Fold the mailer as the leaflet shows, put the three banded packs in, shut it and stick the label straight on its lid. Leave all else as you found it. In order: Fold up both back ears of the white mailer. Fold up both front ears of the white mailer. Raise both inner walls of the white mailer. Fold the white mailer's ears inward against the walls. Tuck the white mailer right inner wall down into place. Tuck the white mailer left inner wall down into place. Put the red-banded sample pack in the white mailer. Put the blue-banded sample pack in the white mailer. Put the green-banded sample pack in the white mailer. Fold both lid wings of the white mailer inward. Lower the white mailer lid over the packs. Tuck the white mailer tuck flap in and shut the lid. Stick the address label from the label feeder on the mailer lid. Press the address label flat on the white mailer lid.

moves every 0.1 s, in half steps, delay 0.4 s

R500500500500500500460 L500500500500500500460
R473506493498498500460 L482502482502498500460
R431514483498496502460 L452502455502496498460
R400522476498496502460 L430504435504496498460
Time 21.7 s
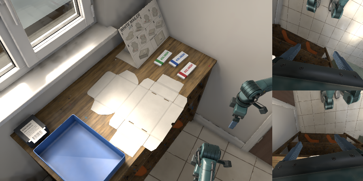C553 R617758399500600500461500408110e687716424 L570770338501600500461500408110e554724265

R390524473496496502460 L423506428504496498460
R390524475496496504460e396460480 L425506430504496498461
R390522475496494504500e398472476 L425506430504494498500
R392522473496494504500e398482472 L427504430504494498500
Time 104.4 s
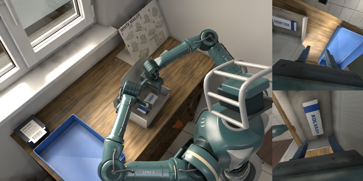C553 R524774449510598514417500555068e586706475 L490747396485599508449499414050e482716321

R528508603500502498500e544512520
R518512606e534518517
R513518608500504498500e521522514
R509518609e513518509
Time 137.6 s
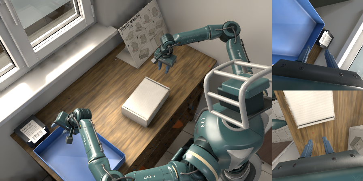C553 R539767477500600500416500555034e614704487 L412760382435575513429434523050e484720309

L446548517
L451554527500504502500
L472538523
L489516509
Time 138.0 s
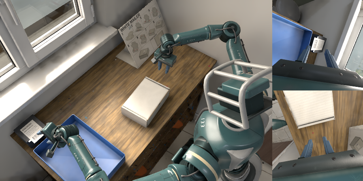C553 R539767477500600500416499555034e614704487 L398760373430567524443427538050e485723302

hold
hold
L499512512
L498524522
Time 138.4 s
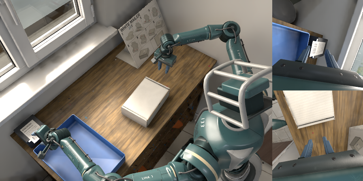C553 R539767477500600500416499555034e614704487 L389770377430566527447426541050e482726310

L493530527
L488526523
L484524519
L484522517
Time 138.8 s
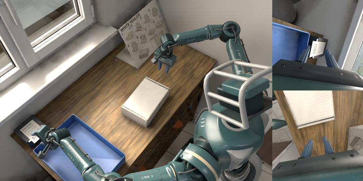C553 R539767477500600500416499555034e614704487 L388770377429565527447426541050e482727311

L485518513
L485516511
L487508507
L494500503
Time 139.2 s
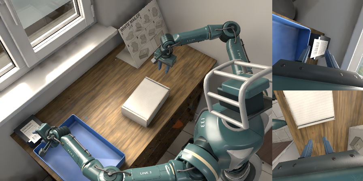C553 R539767477500600500416499555034e614704487 L386776382430565527447426541050e480729317

L496496502
L496496502500500500460
L496498502500500502460
L498500502500500502460
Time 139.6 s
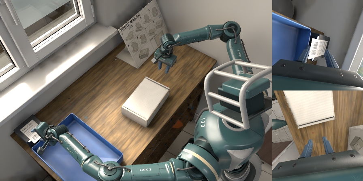C553 R539767477499600500416499555034e614704487 L383777385429565527447426540050e480730322

L498500502500500500460
hold
L493502505
L498506502
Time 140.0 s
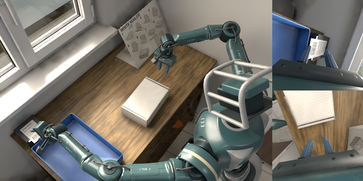C553 R539767477500600500416500555034e614704487 L383776385430566527447426541041e479730323

hold
hold
hold
hold
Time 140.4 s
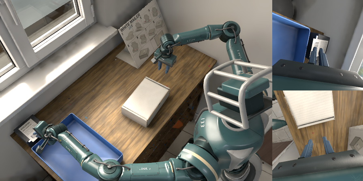C553 R539767477500600500416500555034e614704487 L383777385430566527446426541004e479730323

L504502498500500502526e500490496
L508506497e501492490
L512508497
L510510497
L502512504
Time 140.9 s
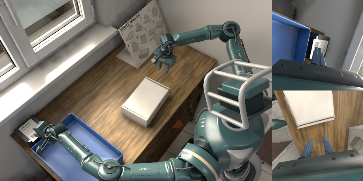C553 R539767477500600500416499555034e614704487 L383777385430566527447426541000e479730323

L491516509
L485518513
L485516513
L489510507
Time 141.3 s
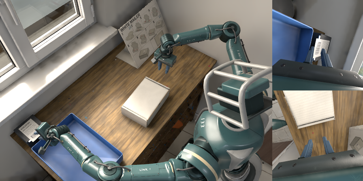C553 R539767477500600500416499555034e614704487 L385778385429565527447426541026e480729321

hold
L500500500
hold
hold
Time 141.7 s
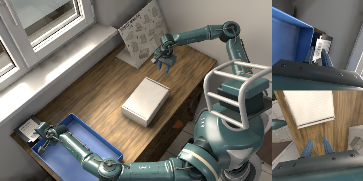C553 R539767477500600500416499555034e614704487 L382782387429565527447426541026e479732326

L498500502
L496498504
L495490506
L498482504
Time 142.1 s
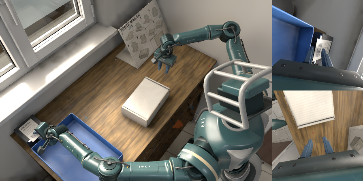C553 R539767477500600500416499555034e614704487 L382782387429565527447426541026e479732327

L498478502
L498480502
hold
L500496500
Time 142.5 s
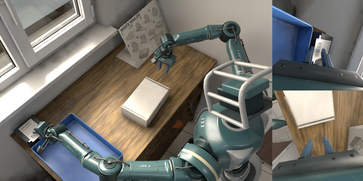C553 R539767477500600500416499555034e614704487 L381782388429565527447426541026e479733328

L500500498
L500500498500500500474
hold
hold
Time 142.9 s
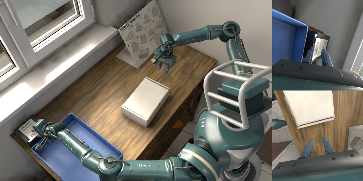C553 R539767477500600500416499555034e614704487 L381778388429565527447426541026e479731328

hold
hold
hold
hold
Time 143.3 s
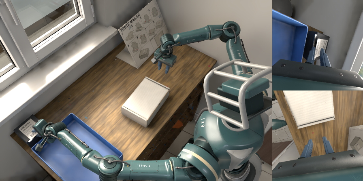C553 R539767477500600500416499555034e614704487 L381778388429565527447426541013e479731328

hold
L500484500
L500468500
L504454496
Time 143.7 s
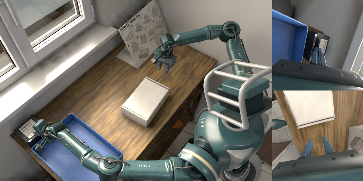C553 R539767477500600500416499555034e614704487 L381778388429565527447426541000e479731328

L509448495
L513438491e506466477
L519432492e507462475
L535436495502500500500
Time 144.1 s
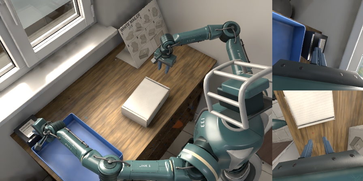C553 R539767477500600500416499555034e614704487 L381774388429565527447426541000e479730327

L552450505
L573468517
L590484529502498502500
L601494534
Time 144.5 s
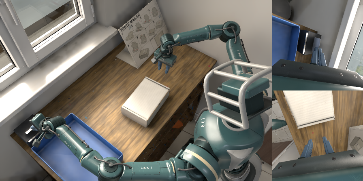C553 R539767477500600500416499555034e614704487 L384760386429565527447425541000e480724323

L605498537502498502500e508486477
L607498539502498502500e507482489
L605500539502496502500
L605500539
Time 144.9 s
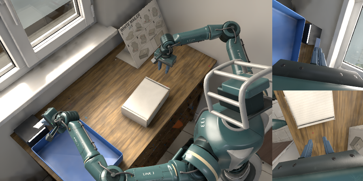C553 R539767477500600500416500555034e614704487 L400754390428564528448424539000e482719314

L607500539502498502500
L607498539
L607498539502498502500
L607498539502498502500e500474542
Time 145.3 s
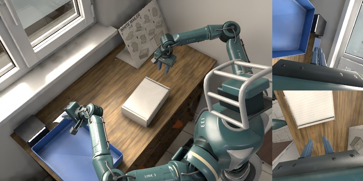C553 R539767477500600500416500555034e614704487 L422754398426562527449423537000e484716310

L605500539502498502500
L605498539
L607500539502498500500
L607500539502498502500
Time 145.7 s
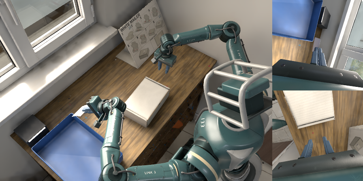C553 R539767477500600500416499555034e614704487 L445753406425560527450421536000e483714315

L607500539502498502500e514472586
L605498537502498502500
L605496537502498502500
L605498537e535478596
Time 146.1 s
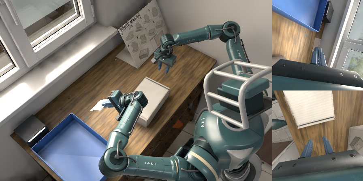C553 R539767477500600500416499555034e614704487 L467753413424559526450420534000e484709327

L607500539500498502500e556456600
L599500540502498502500e573440592
L588502543e580444582
L572508545e573462572
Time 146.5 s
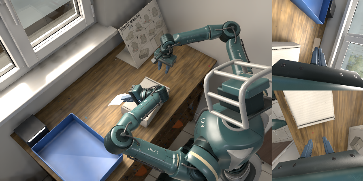C553 R539767477500600500416499555034e614704487 L489752421422557526451419532000e487704345

L558514548500500500500e558488564
L543516551
L537518554
L533518554
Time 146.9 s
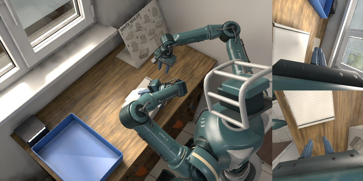C553 R539767477500600500416499555034e614704487 L509753429421556525452418531000e501694364

L531518549
L521512532
hold
hold
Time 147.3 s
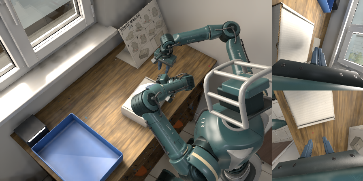C553 R539767477500600500416500555034e614704487 L518756440421556525452418531000e511694377

hold
R487504489 L498512500
R474508477 L498524502
R465510468 L500530502
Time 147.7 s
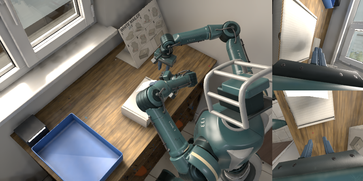C553 R539767477500600500416499555034e614704487 L521758446421556525452418531000e516697383

R465510468 L500524500
R467510471500498500500 L506522497
R467510471 L511522493e507504509
R467510471 L515522491
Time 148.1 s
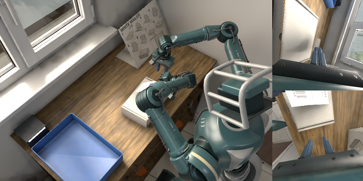C553 R536768474500600500416500555034e611704486 L521761446421556525452418531000e515698384

R467508471 L515522489
R467510471 L515524491500498498500
R467510469 L513526493
R465514464 L513528493500500500500
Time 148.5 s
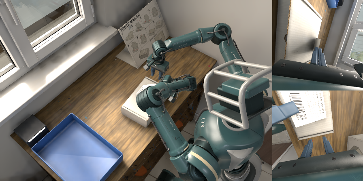C553 R529770467500600500416500554034e603704484 L523766445421556525452418531000e516701386

R462520458500498500500e454504473 L511528493
R457530445e447506467 L509528495
R458536440 L507528495
R470536455 L504522496
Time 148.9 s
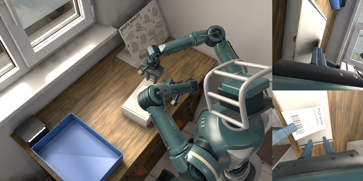C553 R523772462500600500416500554034e595705480 L525770443421556525451418530000e517703388

R488530479 L502516498500500500514
R496524496
R500520500 L500500500
R500516500 L502496500
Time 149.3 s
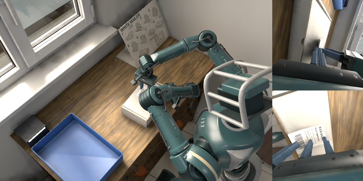C553 R513779449501600500415500553034e585707474 L527777442421556525452418530000e518706391

L504494498
L509492493498500498500
L518490486497500494500
R502512500 L519482474493500489500
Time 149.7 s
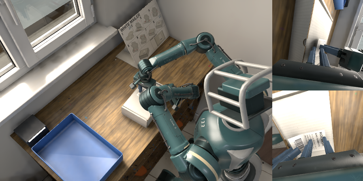C553 R513782448499600500415499553034e582709473 L528778442421556525452418530014e518707391

R504506498 L512476461491500485512
R515494491 L485466444486500477500e447468443
R528480483 L459460428483500472513
R539478474 L444456418481500472500
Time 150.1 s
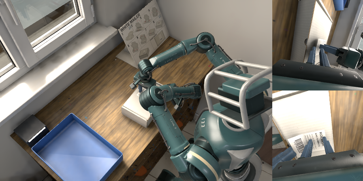C553 R513782448499600500416499553034e582709473 L530776440422557525450419531014e518706391

R543490472 L440458416482498474506
R532508479 L436462417486498479500
R517516490 L434464415488500483506
R506522497 L434466415489500485500
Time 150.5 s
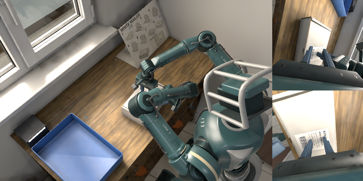C553 R515780446500600500415500553034e584707474 L528770429432570519439431538033e508701379

R504522498 L436466417489498485505e465504372
R500514500 L439468422489498485500e476508379
R500512500 L446472432491500487500e486514398
L468484459495500493500
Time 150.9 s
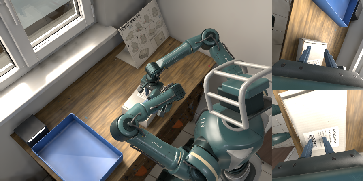C553 R522781442500600500415500553034e587705475 L513761409445583510428447546045e493699354

hold
hold
hold
hold
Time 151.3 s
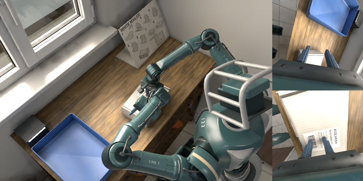C553 R522782442499600500416499554034e587706476 L502755395453588506424457548050e487701329

hold
L496500502
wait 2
L498502502
hold
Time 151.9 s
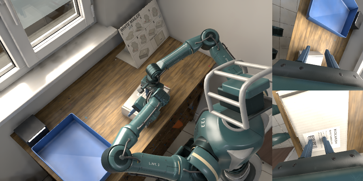C553 R522782442499600500416499554034e587706476 L501754394454589505423457548050e487702327

hold
R502470500
R506432505498500498504
R518416524e538460504
R536432544500500498506
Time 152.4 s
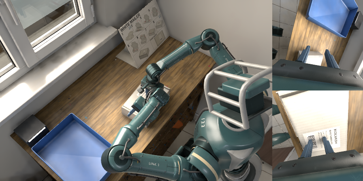C553 R522782442499600500416499554034e587706476 L501754394454588505423457548050e487702327

R552452563500500498500
R559464574498500500505
R564472581
R564472581500500498505
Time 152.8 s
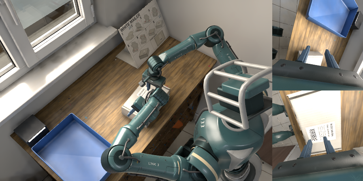C553 R525770445500600500416500554043e591701476 L500754394454589505423457548050e487702327

R564472581e578502522
R562470581500500500506e577504518
R564470581500500500500e575508515
R561474574e565510511
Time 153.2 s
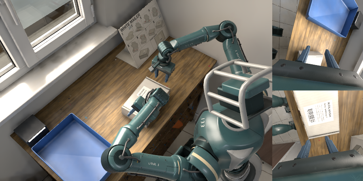C553 R537762461500600499416500554053e607700483 L500754394454589505423457548050e487702327

R539484548
hold
hold
hold
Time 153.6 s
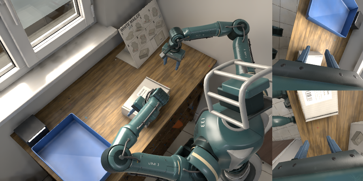C553 R548756476500600499416500554060e624701487 L501754394454589505423457548050e487702327

hold
hold
hold
hold
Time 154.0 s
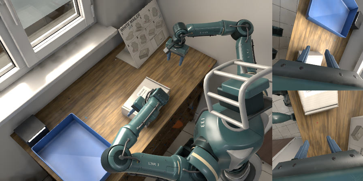C553 R553754482500600500416501554060e629702488 L500754394454589505423457548050e487702327

hold
hold
hold
hold
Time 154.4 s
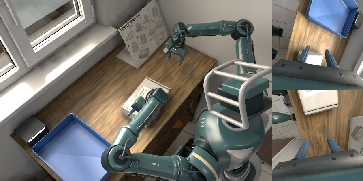C553 R553754482500600500416501554060e629702488 L500754394454589505423457548050e487702327

hold
hold
hold
hold
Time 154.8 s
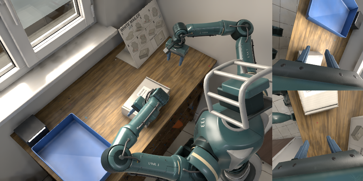C553 R553754482500600500416501554060e629702488 L500754394454589505423457548050e487702327

done
